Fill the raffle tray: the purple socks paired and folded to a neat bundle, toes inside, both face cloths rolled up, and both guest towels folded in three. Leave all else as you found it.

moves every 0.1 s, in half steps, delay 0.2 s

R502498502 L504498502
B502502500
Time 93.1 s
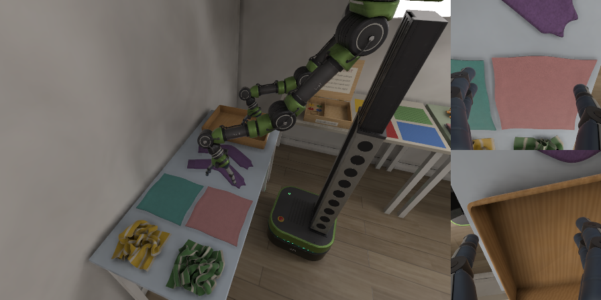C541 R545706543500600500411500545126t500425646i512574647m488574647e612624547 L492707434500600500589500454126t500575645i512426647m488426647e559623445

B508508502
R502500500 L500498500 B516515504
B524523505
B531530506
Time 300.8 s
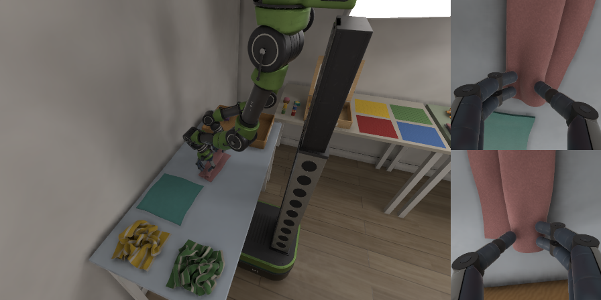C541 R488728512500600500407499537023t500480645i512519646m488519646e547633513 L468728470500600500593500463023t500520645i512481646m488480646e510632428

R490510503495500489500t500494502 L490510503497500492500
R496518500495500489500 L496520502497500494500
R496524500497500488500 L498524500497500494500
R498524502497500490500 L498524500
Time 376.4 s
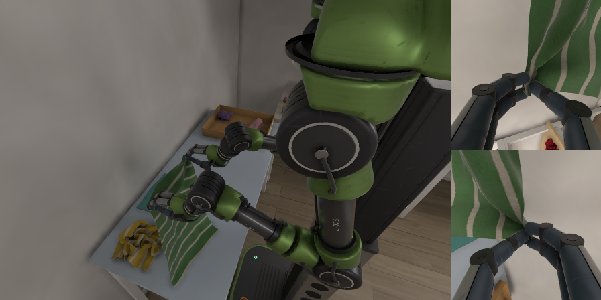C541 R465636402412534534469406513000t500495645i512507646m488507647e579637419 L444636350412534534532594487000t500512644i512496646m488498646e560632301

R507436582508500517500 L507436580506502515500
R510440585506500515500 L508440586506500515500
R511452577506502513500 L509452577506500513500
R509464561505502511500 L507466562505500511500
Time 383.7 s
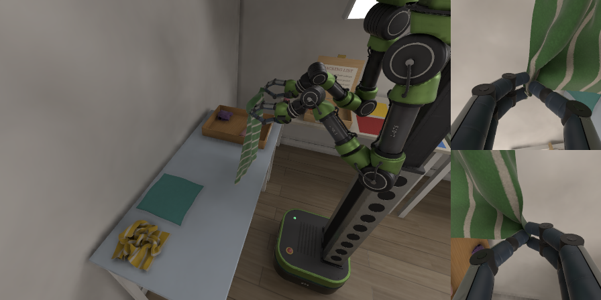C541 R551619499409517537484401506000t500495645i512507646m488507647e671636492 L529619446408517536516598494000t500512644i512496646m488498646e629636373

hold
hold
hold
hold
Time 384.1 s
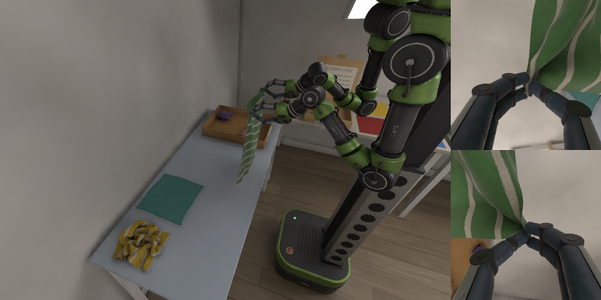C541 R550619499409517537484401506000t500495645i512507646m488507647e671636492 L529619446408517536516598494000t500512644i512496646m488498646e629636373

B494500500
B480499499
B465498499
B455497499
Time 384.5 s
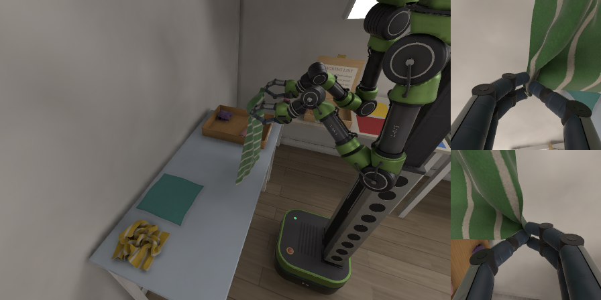C541 R552619498409518537483402507000t500495645i512507646m488507647e675636491 L531619445409518536517598493000t500512644i512496646m488498646e632636372

B454497499
B462498499
B477499499
hold
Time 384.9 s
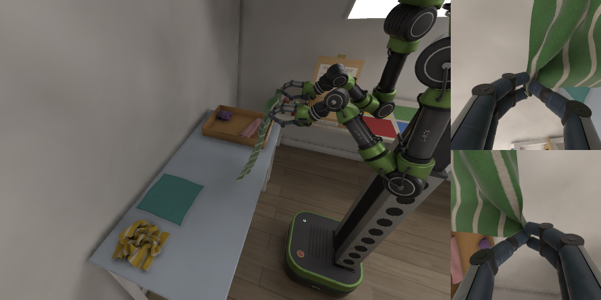C541 R575617491409516537485401506000t500495645i512507646m488507647e693636485 L553617438408516537515599494000t500512644i512496646m488498646e650635366

hold
hold
hold
hold
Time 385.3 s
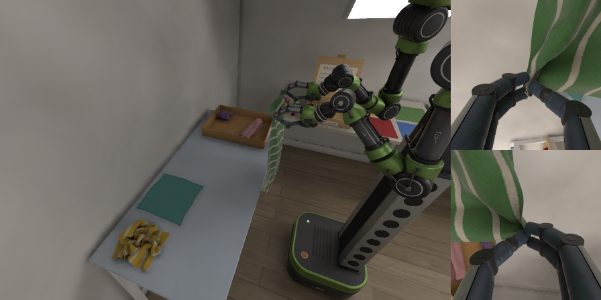C541 R572619492409518537484402507000t500495645i512507646m488507647e694636484 L550619439409518537517598493000t500512644i512496646m488498646e651636367

hold
hold
hold
hold
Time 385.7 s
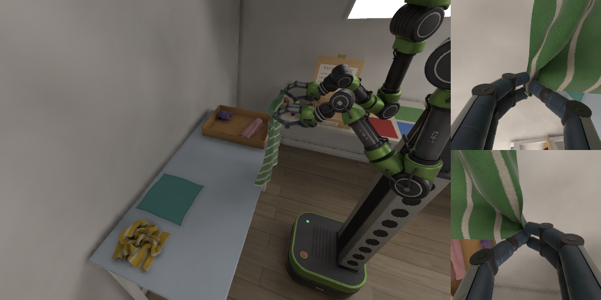C541 R575618491409517537484401506000t500495645i512507646m488507647e695636484 L553618438409517537516599494000t500512644i512496646m488498646e652635366

hold
hold
hold
hold
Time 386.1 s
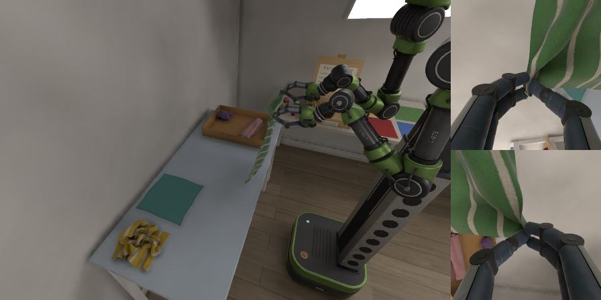C541 R573619492409517537484402506000t500495645i512507646m488507647e694636484 L551619439409518537516598493000t500512644i512496646m488498646e652636366

hold
hold
R506502497 L505508493
R512504497500500502500 L511516487500500502500
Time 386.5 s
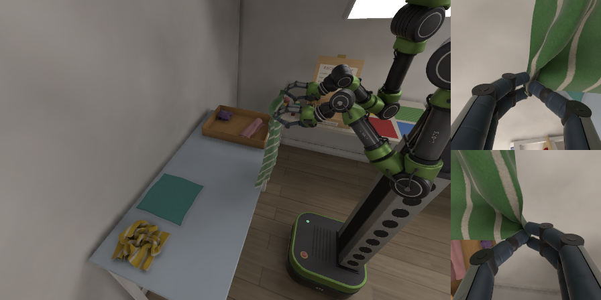C541 R574618492409517537484401506000t500495645i512507646m488507647e695636484 L552619439409517537516599494000t500512644i512496646m488498646e652636366

R523508491500498504500 L520532480
R531512488502498504500 L527542473502500504500
R533520488502498504500 L531554472502500504500
R529528493 L527562475
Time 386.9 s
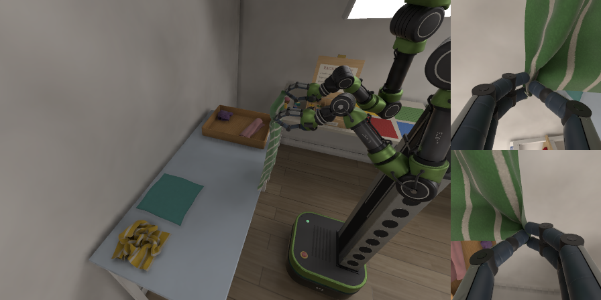C541 R576620491408516537485401506000t500495645i512507646m488507647e699635486 L554623436408516537515599494000t500512644i512496646m488498646e657634360

R524538495498498498500 L520572480498500498500
R520548498495500491500 L514578484497500492500
R516564500494500487500 L511586487494500487500
R514574502494500485500 L511592489494500483500
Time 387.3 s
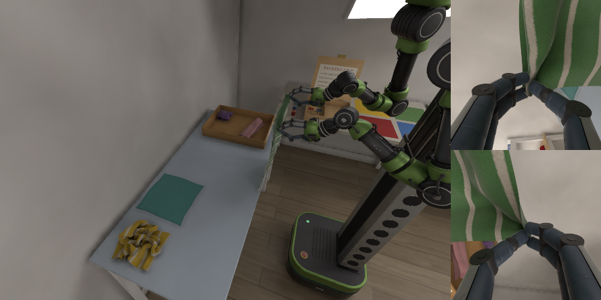C541 R581626489408517536485401506000t500495645i512507646m488507647e706633488 L558635432408517537515599494000t500512644i512496646m488498646e664630353

R513586505494500483500 L509598489492500483500
R513590505494500483500 L507600491492500483500
R508594503494500481500 L503602494492500481500
R505596506492500479500 L499604494492498479500
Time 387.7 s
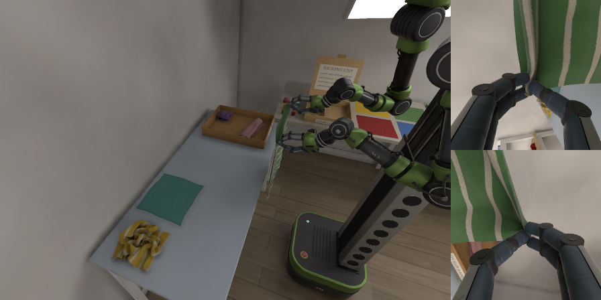C541 R583640490410527535475404510000t500495645i512507646m488507647e710632488 L560651431411527536525596490000t500512644i512496646m488498646e666629352

R499600506491500477500 L496606496491498477500
R495604509491500477500 L492610497491498477500
R493608509491502475500 L490612497489500475500
R493610509489502475500 L488610497489500475500
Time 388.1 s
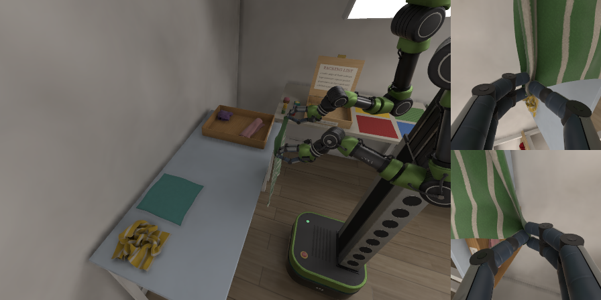C541 R583657490414539533463408514000t500495645i512507646m488507647e708633486 L559670431415539534536592486000t500512644i512496646m488498646e664631356

R491610509489502475500 L488608499489500475500
R487608510491500475500 L488606499489498475500
R479608512491500475500 L486604502489498473500
R474606515491500475500 L484602502489498473500
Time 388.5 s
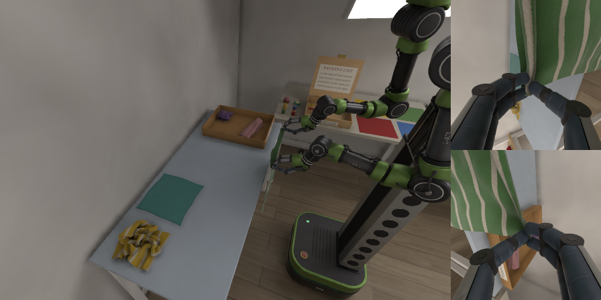C541 R581677491421553531451415520000t500495645i512507646m488507647e702635483 L557688431421552532549585481000t500512644i512496646m488498646e659634363

R466604518489500475500 L480598502489500473500
R460600521489500475500 L478590504489500475500
R458592521491502475500 L476574505489500475500
R458584521491502477500 L476560505489500477500
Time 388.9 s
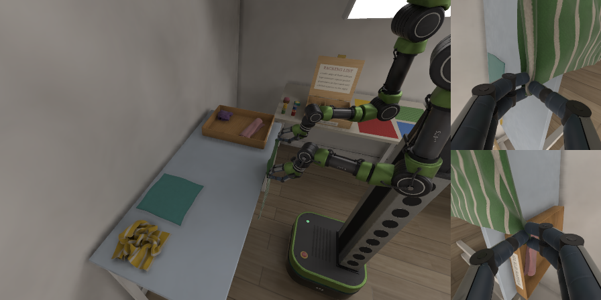C541 R576695493429565527439424524000t500495645i512507646m488507647e690637482 L555706432430565529561576476000t500512644i512496646m488498646e651636370

R456574521494500479500 L476548505490500479500
R454568521494500481500 L477540507490500481500
R452562524494500483500 L477532507492498483500
R450556524494500483500 L475526507492498483500
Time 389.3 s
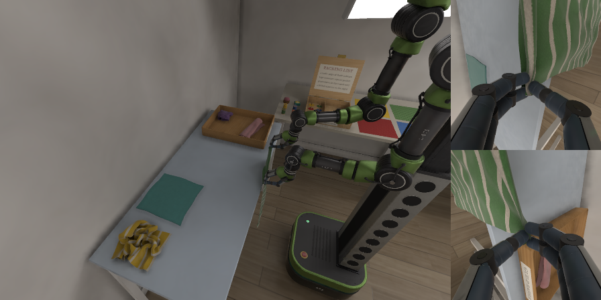C541 R568710496438575524430434527000t500495645i512507646m488507647e674637482 L551715433439575525569566472000t500512644i512496646m488498646e641637378

R456544521494500485500 L479516506492500487500
R464530518497500488500 L482508504495500489500
R479516512
R491504507 L496498496
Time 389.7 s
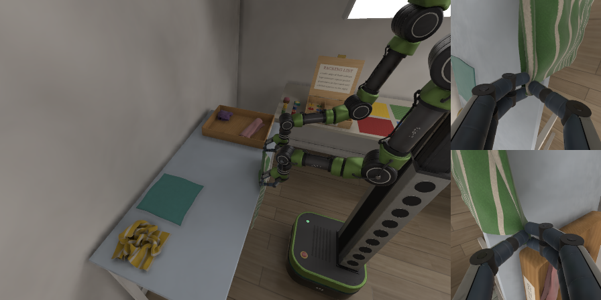C541 R560719499445581521425441530000t500495645i512507646m488507647e659635484 L547719435445581522575559470000t500512644i512496646m488498646e633637383

L500496496
R500496504500502500500
hold
hold
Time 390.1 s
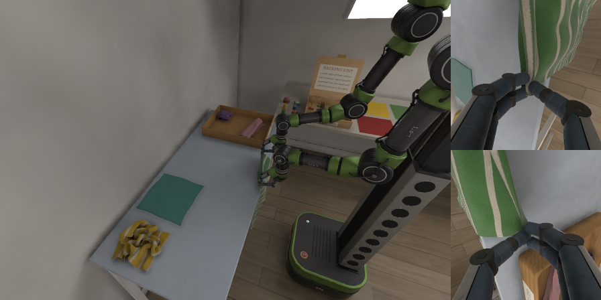C541 R559719500446582521424442530000t500495645i512507646m488507647e657635484 L547719435446582522576558470000t500512644i512496646m488498646e632637383

hold
L500498496498500500500
hold
hold
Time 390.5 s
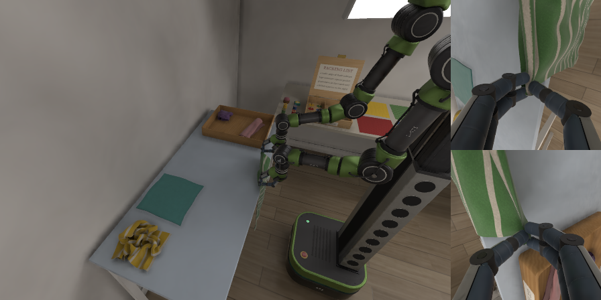C541 R559720500446582521424443530000t500495645i512507646m488507647e657634484 L546720435447582522576558470000t500512644i512496646m488498646e632637384

hold
hold
hold
hold
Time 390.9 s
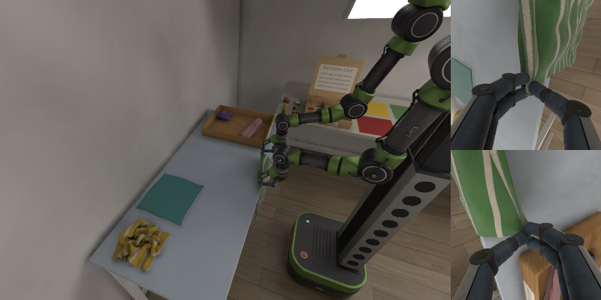C541 R559719500446582521424442530000t500495645i512507646m488507647e657634484 L547720435447582522576558470000t500512644i512496646m488498646e632637384

hold
hold
hold
hold
